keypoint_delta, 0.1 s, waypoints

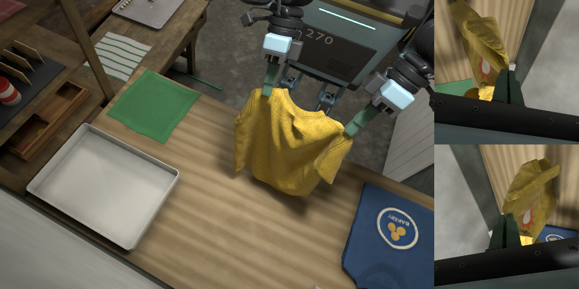R 136 506 405, -12 84 -52, 39 52 76, 2. L 306 505 307, -45 83 -33, -41 -52 -75, 2. Base. Camera 991, 4 89 46, 100 -4 0

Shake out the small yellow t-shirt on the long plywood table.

R494477500508512514513512524 L503476496512516521509508515 B499500500
